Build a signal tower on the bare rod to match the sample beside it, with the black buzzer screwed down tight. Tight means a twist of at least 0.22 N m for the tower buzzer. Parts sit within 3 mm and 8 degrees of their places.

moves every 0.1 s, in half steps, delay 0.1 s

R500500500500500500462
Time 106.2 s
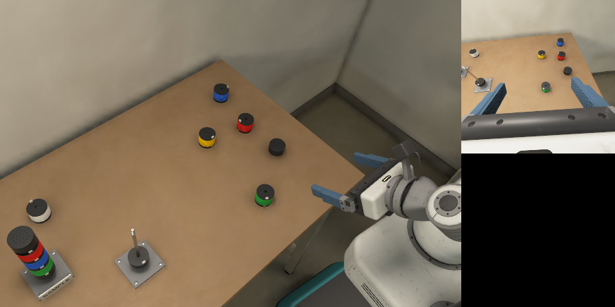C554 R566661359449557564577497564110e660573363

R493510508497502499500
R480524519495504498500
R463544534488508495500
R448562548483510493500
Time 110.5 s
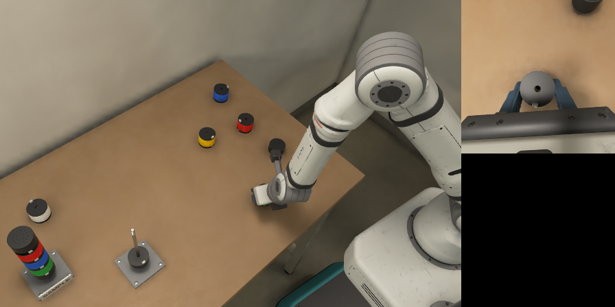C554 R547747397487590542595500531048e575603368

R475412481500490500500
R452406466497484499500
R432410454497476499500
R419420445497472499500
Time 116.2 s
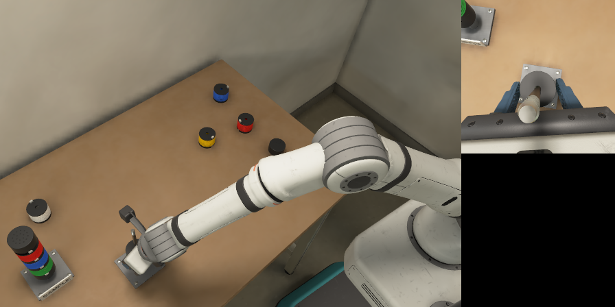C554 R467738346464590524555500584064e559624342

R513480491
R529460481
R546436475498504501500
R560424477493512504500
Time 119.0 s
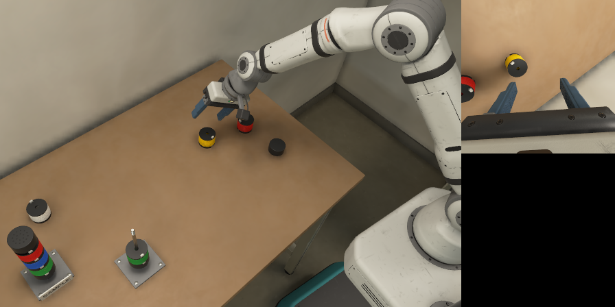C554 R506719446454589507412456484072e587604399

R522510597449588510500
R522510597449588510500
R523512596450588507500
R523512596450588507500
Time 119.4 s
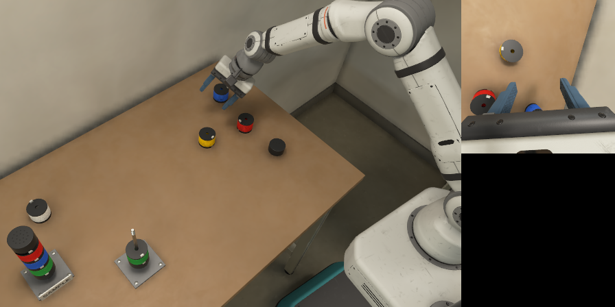C554 R510722465453588504426458553072e589612411

R523512596447588506500
R523514596447588506500
R522520592449586505500
R518530585453578504500
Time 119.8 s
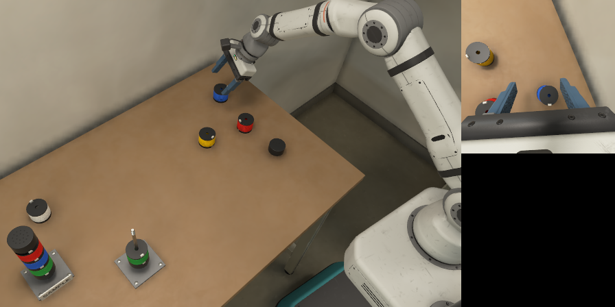C554 R514725485451587501475485596072e592623422

R513542558468554503500
R506548530483528502500
R502534508
R500518500
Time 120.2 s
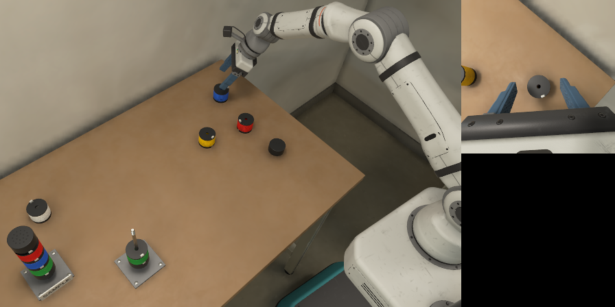C554 R516733493450587499500501600072e592633429

R500504500
hold
hold
R499518498500500500495
R499538498
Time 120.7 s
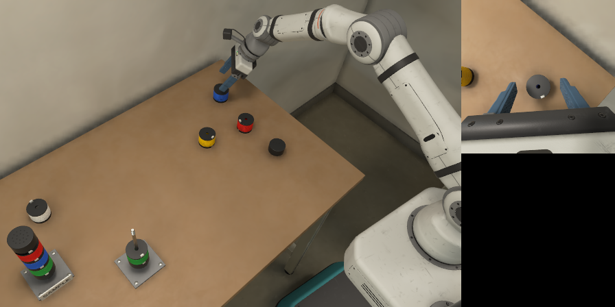C554 R516734493450587500500500600072e591634429

R499558498
R497562499
R498554496
R499538498
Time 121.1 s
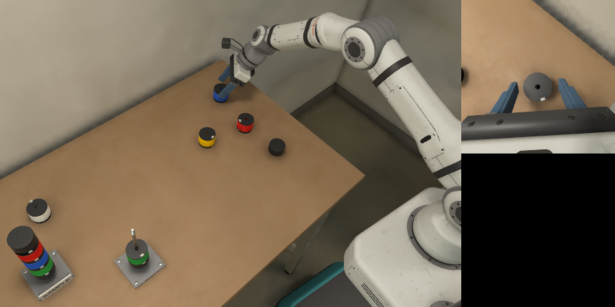C554 R516745492450587499500501600067e590641431

R500520500
R500510500
hold
hold
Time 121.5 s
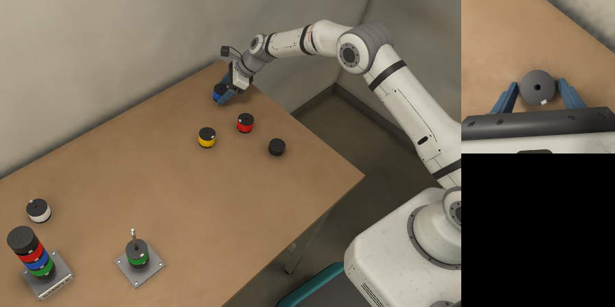C554 R515750492450587500500500600067e589644432

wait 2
R500500500500500500460
R500500500500500500460
R500500500500500500460
R500498500500500500460
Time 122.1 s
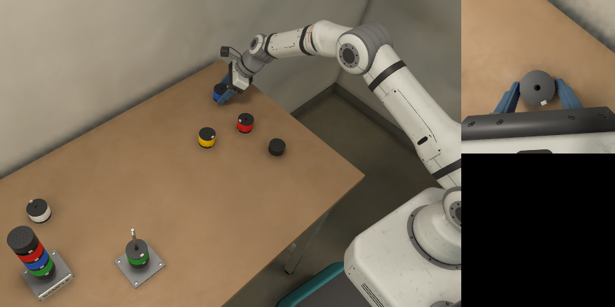C554 R515750492450587500500500600051e589644432

R502498499500500500460
R502500499500500500490
R500496500500500500490
R499474498502500499490
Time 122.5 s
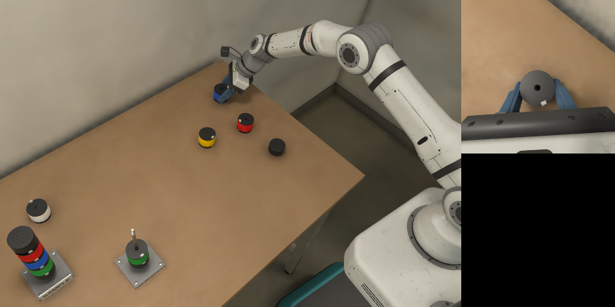C554 R516750492450587499500500600049e589644432

R497450495504496500500
R493426472517478498500
R485418447530456496500
R473428424543436492500
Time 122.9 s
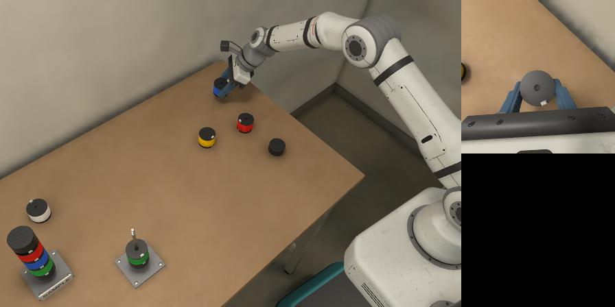C554 R514737487451587502485489598049e590631426

R468446409551422490500
R467458403552416487500
R467458403552416487500
R467456403551416486500
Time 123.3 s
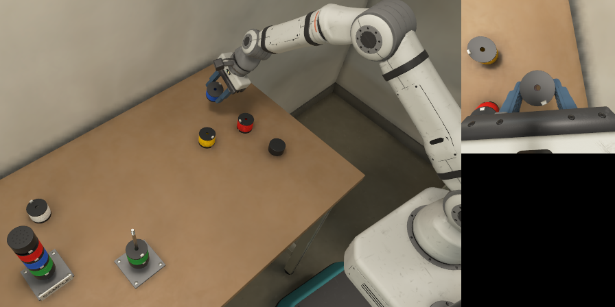C554 R508727469455589508436461566049e586617413

R468458404552414483500
R468458404551414481500
R468460404548414480500
R468460404547414478500
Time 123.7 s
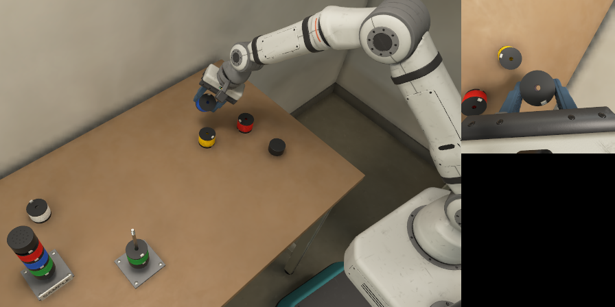C554 R501719449459590514409458502049e584607398

R468462404547414478500
R468464404545416478500
R468466404544416476500
R468468404544414471500
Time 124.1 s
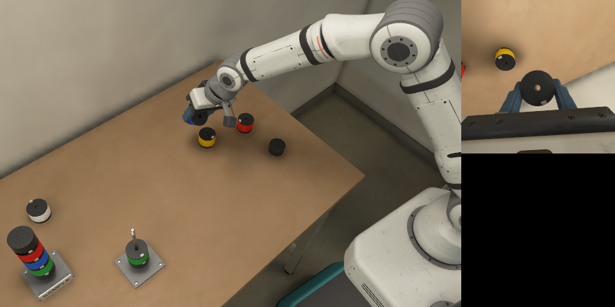C554 R494711427463590521428486432049e583600385

R468468404544414471500
R466470405541414470500
R468472404540414469500
R468474404539414467500
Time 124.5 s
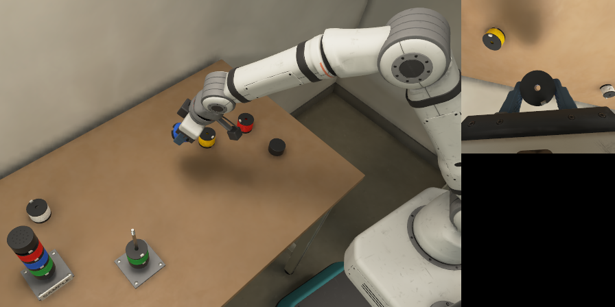C554 R488705410467591526473518405049e581598373

R467476403539416467500
R466478405537416466500
R466478405538414463500
R466480405536414460500
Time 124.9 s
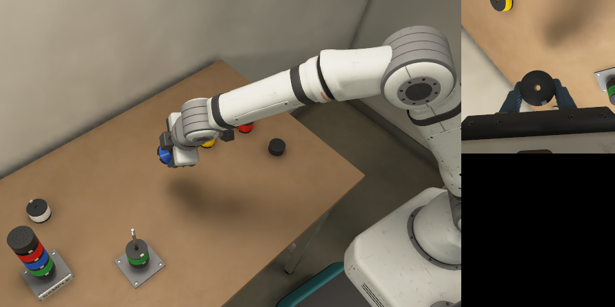C554 R482701390471590533537542417049e578599362

R467480403536416460500
R468482404533416459500
R468482404532416457500
R466482405531416455500
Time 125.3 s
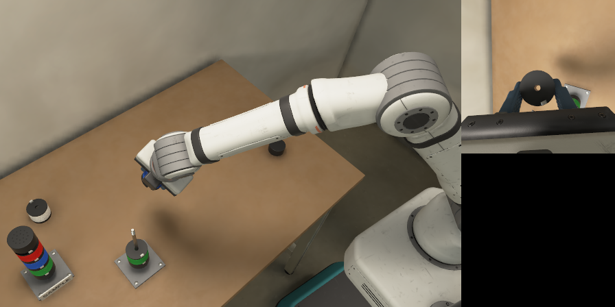C554 R476697371476589539585539465049e573603351

R465484403530416453500
R466486405528418453500
R470492412525424456500
R478514437518444469500
